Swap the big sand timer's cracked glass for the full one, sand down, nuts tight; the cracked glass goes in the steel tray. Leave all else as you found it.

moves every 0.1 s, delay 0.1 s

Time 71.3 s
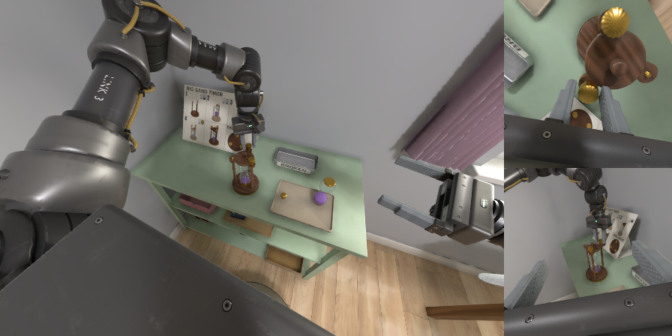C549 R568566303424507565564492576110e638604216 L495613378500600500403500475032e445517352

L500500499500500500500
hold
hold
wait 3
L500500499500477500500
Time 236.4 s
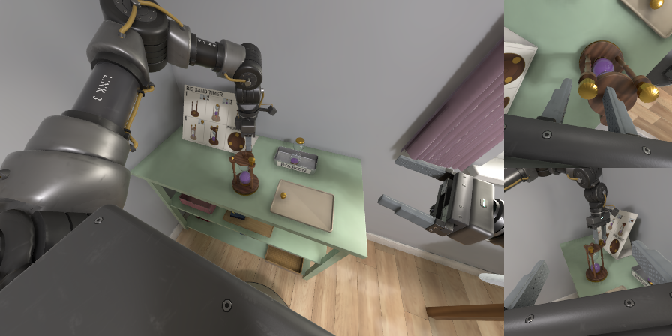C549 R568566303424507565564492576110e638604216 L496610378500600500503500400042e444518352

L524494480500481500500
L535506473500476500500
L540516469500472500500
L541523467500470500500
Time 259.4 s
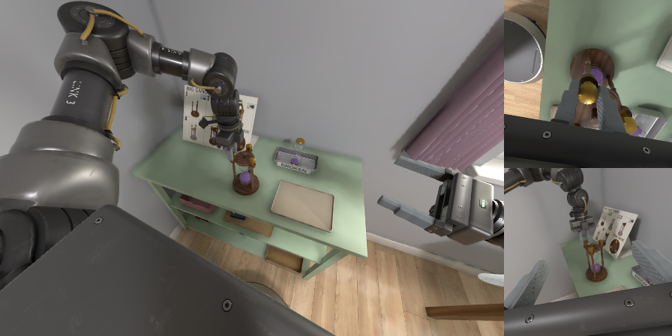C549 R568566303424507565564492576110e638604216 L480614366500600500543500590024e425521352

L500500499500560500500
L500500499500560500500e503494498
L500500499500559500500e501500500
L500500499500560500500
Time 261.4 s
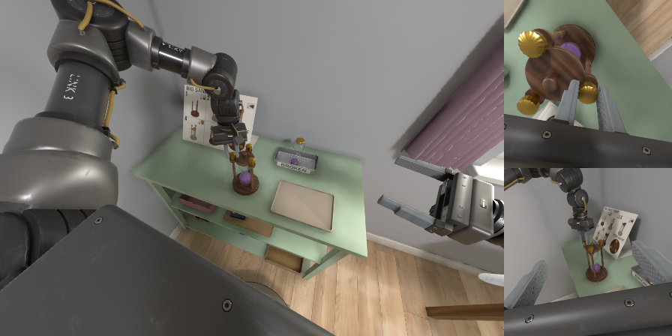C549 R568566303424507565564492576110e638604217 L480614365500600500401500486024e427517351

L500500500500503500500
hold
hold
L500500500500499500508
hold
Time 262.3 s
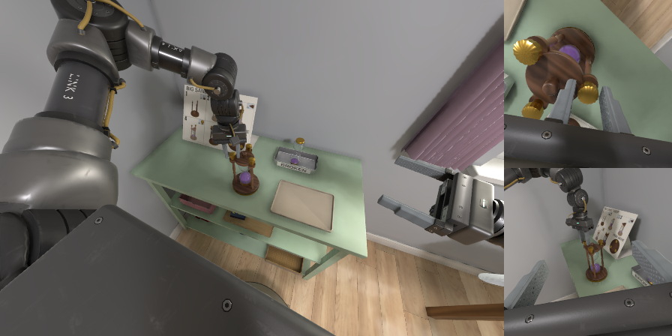C549 R568566303424507565564492576110e638604216 L480614365500600500400500492032e427516351

L500500500500448500500
L500500500500442500500
L500500500500441500500
L499500500500441500500
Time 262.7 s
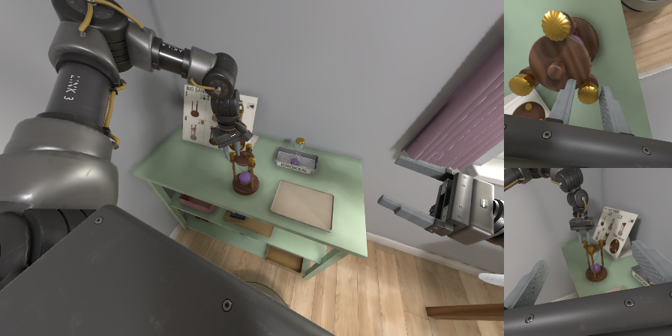C549 R568566303424507565564492576110e638604217 L480614365500600500424500436032e426518351

L499500500500441500500e498504501
L500500500500440500500
L500500500500441500500
L500500500500441500500
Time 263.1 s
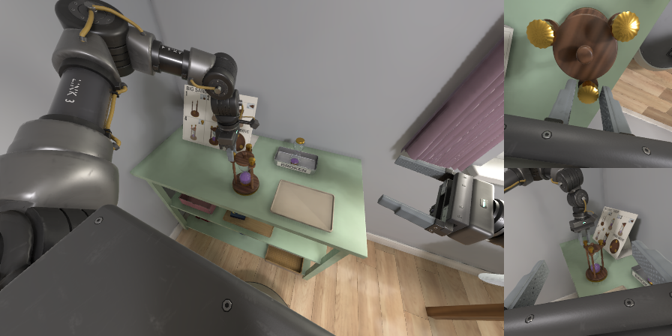C549 R568566303424507565564492576110e638604216 L480614365500600500496500400032e425520352

L500500500500441500500
L500500500500441500500e499504501
L500500500500441500500
L500499499500441500500
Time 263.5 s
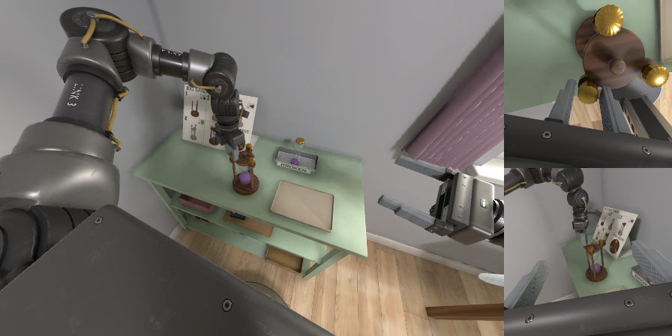C549 R568566303424507565564492576110e638604216 L480614365500600500572500430032e424523352

L500500499500441500500e499504501
L500500500500440500500e502495499
L500500500500440500500
L501499500500441500500e501500500
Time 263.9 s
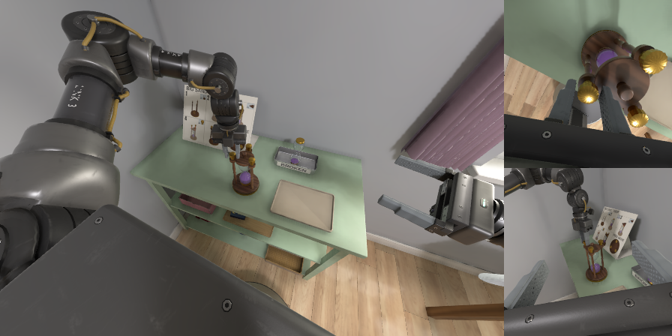C549 R568566303424507565564492576110e638604216 L480614365500600500600500506032e424524353

L500500499500442500500
L500500500500440500500e501500500
L499500500500441500500e502495499
L500500500500440500500
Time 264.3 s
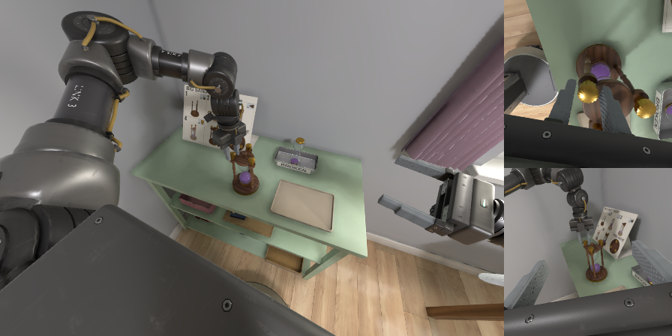C549 R568566303424507565564492576110e638604217 L480614365500600500562500578032e424524353

L500500499500441500500e500502501
L500500500499440500500
L500500501500441500500e501496499
L500500500500441500500
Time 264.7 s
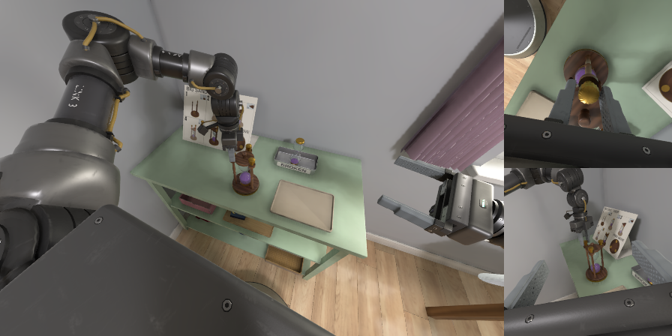C549 R568566303424507565564492576110e638604216 L480614365500600500484500599032e424525353

L500499500500441500500e500498499
L500500499500441500500
L500500500500453500500
L500500500500475500500
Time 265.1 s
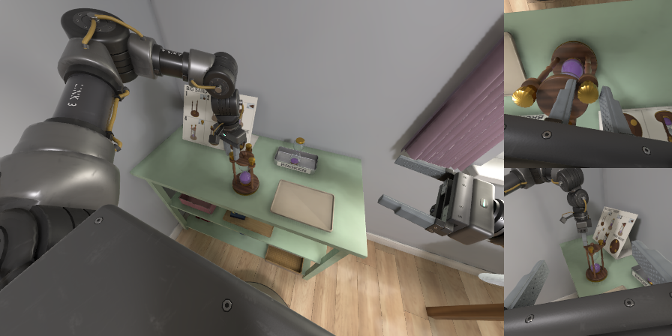C549 R568566303424507565564492576110e638604217 L480613365500600500416500554032e424524353

hold
hold
L500500499500501500490
hold
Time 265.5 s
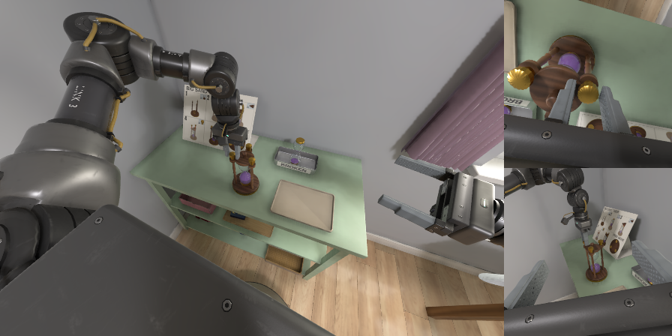C549 R568566303424507565564492576110e638604217 L480614365500600500406500534032e424525353

hold
hold
hold
hold
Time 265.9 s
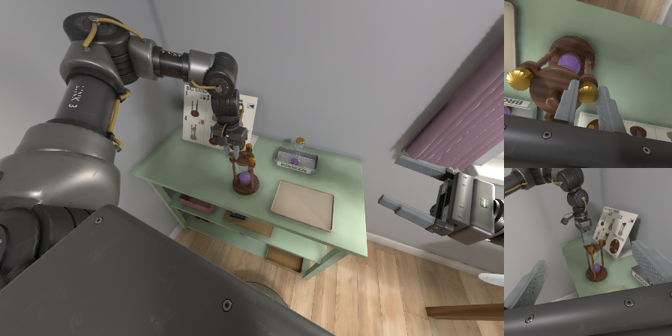C549 R568566303424507565564492576110e638604217 L480614365500600500406500535024e424525353

L500500500500500500497
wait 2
L500500500500523500500
L500500500500546500500e501494499
L500500500500558500500
L500500500500559500500e502492498
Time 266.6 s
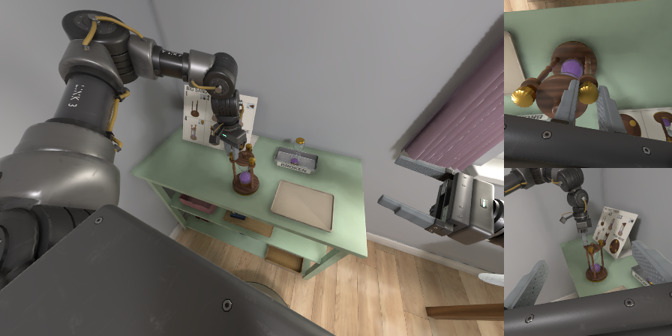C549 R568566303424507565564492576110e638604217 L480614365500600500428500569024e424524353

L500500500500560500500
L500500500500560500500
L500500500500559500500e502494498
L500500500500559500500
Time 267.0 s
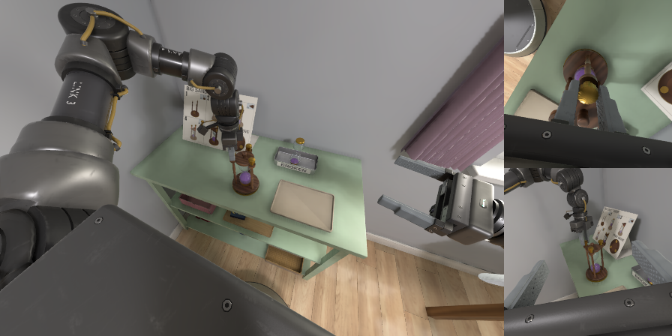C549 R568566303424507565564492576110e638604216 L480614365500600500503500600024e425522352

L500500500500560500500
L500500500500559500500e504493498
L500500500500559500500
L500500500500559500500e500502501
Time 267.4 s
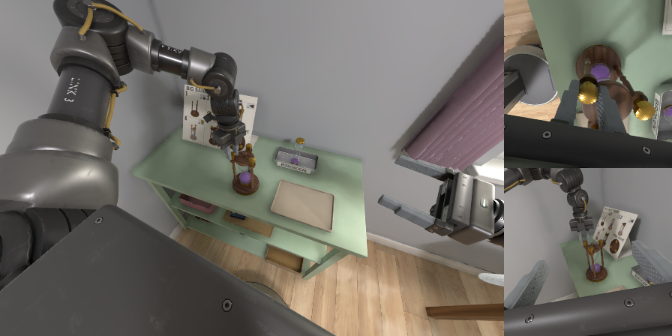C549 R568566303424507565564492576110e638604217 L480614365500600500576500565024e426519351

L500500499500559500500
L500500499500560500500
L500500499500559500500
L500500499500560500500e499503501
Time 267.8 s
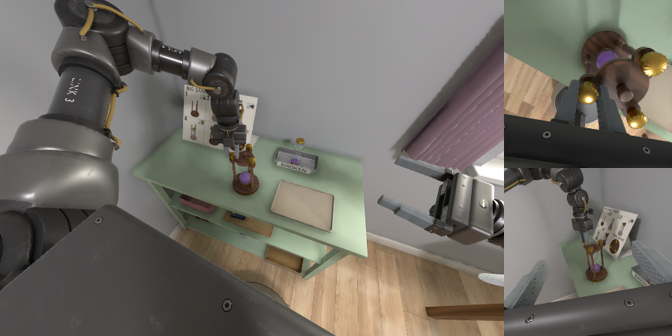C549 R568566303424507565564492576110e638604216 L480614365500600500599500487024e426519351

L500500499500559500500
L500500500500559500500
L500500500500559500500
L500500500500559500500e499501500
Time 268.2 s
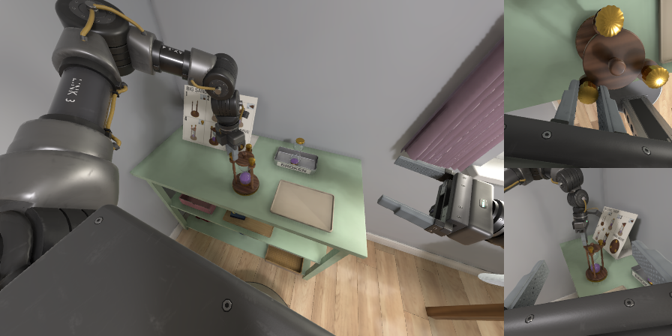C549 R568566303424507565564492576110e638604216 L480614365500600500557500418024e426519352

L500500500500559500500
L500500500500558500500
L500500500500559500500
L500500500500560500500e499500500
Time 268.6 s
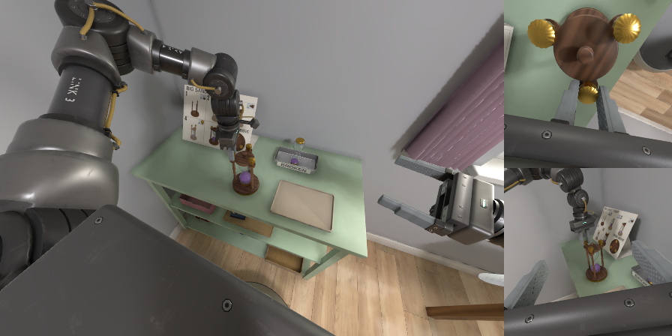C549 R568566303424507565564492576110e638604217 L480614365500600500478500403024e426519352

L500500500500559500500e497504501
L500500500500559500500
L500500500500559500500
L500500500500555500500
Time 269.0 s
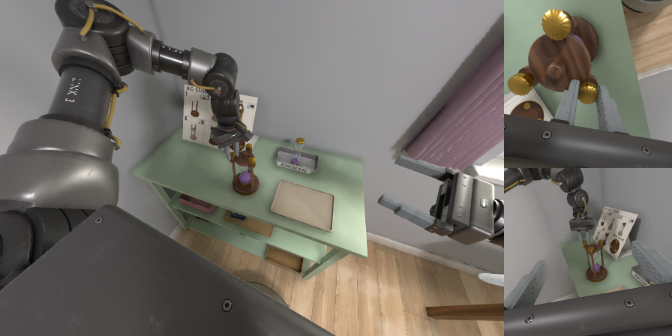C549 R568566303424507565564492576110e638604217 L480614365500600500413500452024e426519352

L500500500500536500500
L500500500500515500500
hold
hold
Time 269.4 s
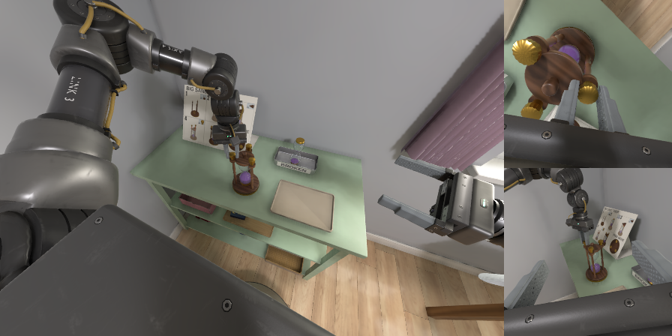C549 R568566303424507565564492576110e638604217 L480614365500600500400500492024e426518351

L500500500500500500508
hold
hold
hold
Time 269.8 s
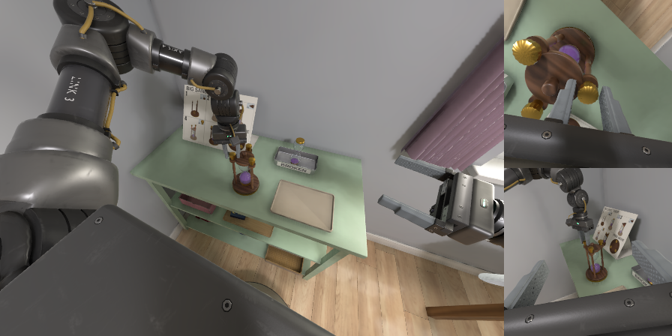C549 R568566303424507565564492576110e638604217 L480614365500600500400500492032e426518351

L500500500500496500500
L500500500500478500500
L500500500500459500500e499502501
L499500500500448500500
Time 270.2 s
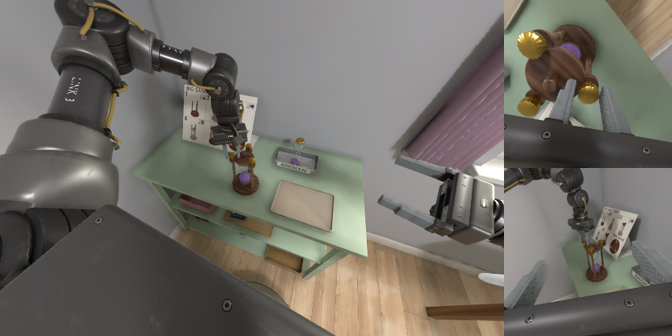C549 R568566303424507565564492576110e638604217 L480614365500600500404500472032e426519351

L500500500500447500500
L500500500500446500500
L500500500500446500500e498504501
L500500500500446500500
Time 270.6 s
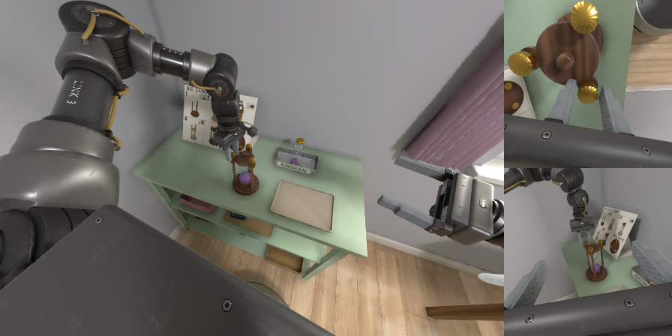C549 R568566303424507565564492576110e638604216 L480614365500600500449500414032e425521352

L500500500500445500500
L500500500500446500500
L500500500500446500500e498504501
L500500500500446500500
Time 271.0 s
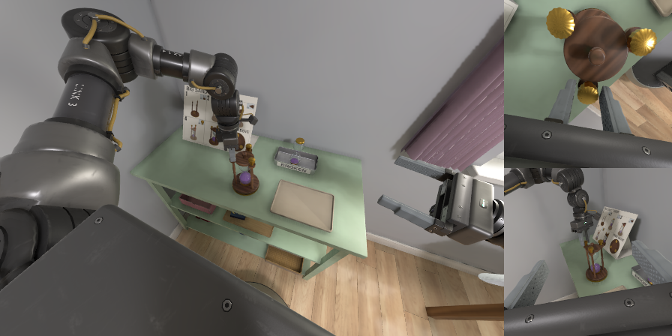C549 R568566303424507565564492576110e638604216 L480614365500600500523500403032e424524353

L500499500500446500500
L500500499500446500500e499502500
L500500500500445500500e502493498
L499500500500445500500
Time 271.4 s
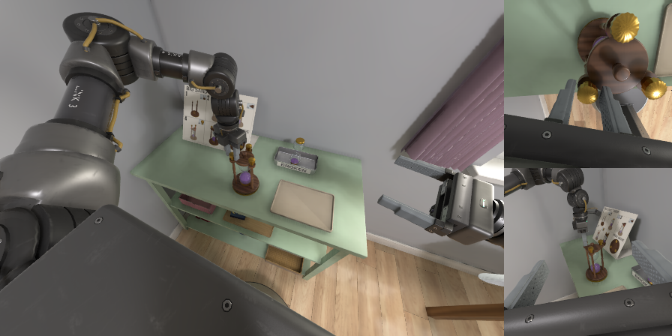C549 R568566303424507565564492576110e638604216 L480614365500600500584500446032e424525353

L500499500500446500500
L500500499500446500500
L500500500500446500500e501500500
L500500500500446501500e503493499
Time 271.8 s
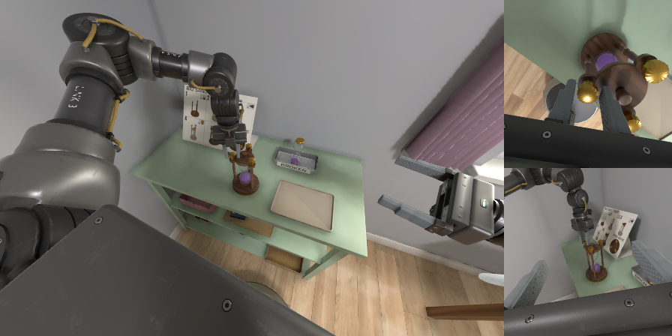C549 R568566303424507565564492576110e638604217 L480614365501600500598500520032e423525353

L500500500500449501500
L500499499500467500500
L500500500
hold
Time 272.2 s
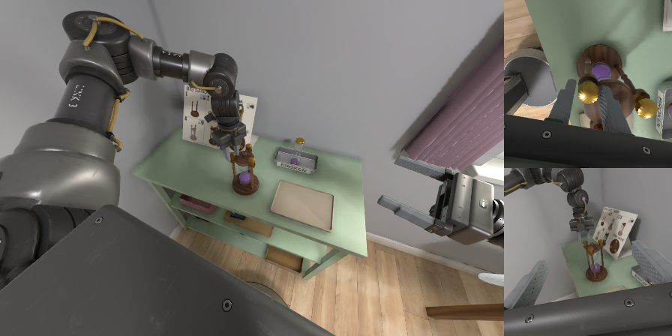C549 R568566303424507565564492576110e638604217 L480614365500600500571500571032e424524353

L500500500500500500490
hold
hold
hold
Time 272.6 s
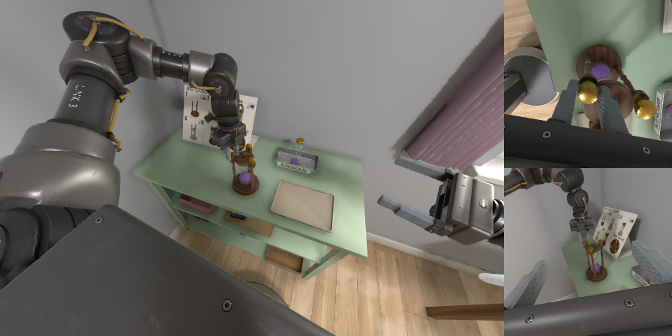C549 R568566303424507565564492576110e638604216 L480614365500600500571500571025e424525353

hold
hold
L500500500500520500497e501493498
L500500500500541500500
L500500500500551500500
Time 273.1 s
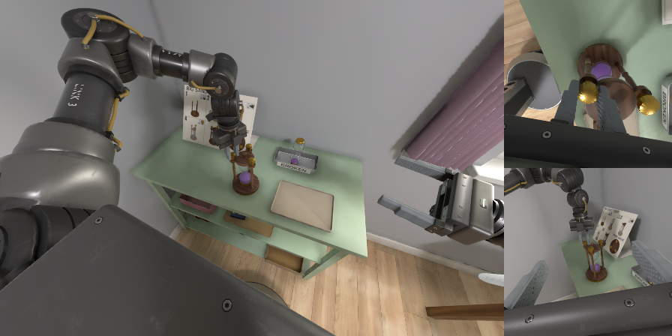C549 R568566303424507565564492576110e638604217 L480614365500600500582500557024e424523353

L500500500500551500500
L500500500500551500500
L500500500500551500500e502493498
L500500500500552500500
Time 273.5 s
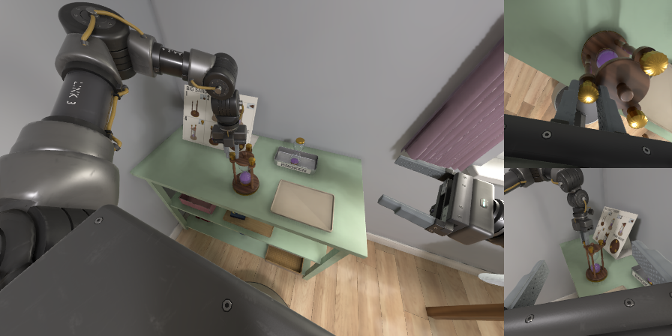C549 R568566303424507565564492576110e638604217 L480614365500600500599500489024e425522352

L500500500500551500500
L500500500500551500500
L500500500500552500500e502493498
L500500500500552500500e500500500
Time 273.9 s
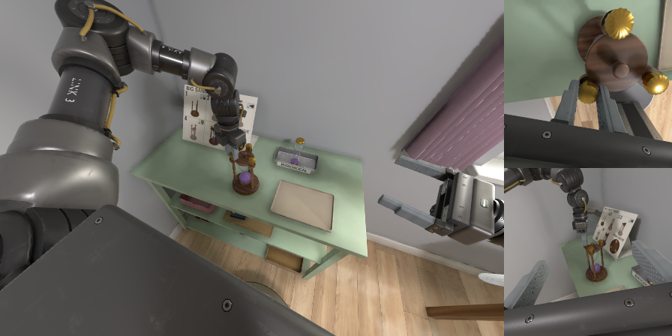C549 R568566303424507565564492576110e638604217 L480614365500600500567500425024e426519352

L500500500500551500500
L500500500500552500500
L500500500500549500500
L500500500500531500500
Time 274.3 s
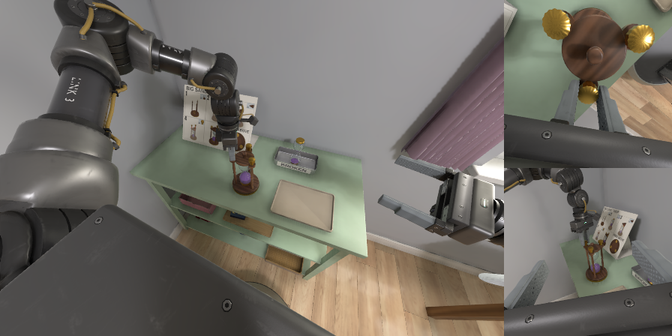C549 R568566303424507565564492576110e638604217 L480614365500600500501500400025e426519351

L500500500500513500500
hold
hold
L500500500500500500518
hold
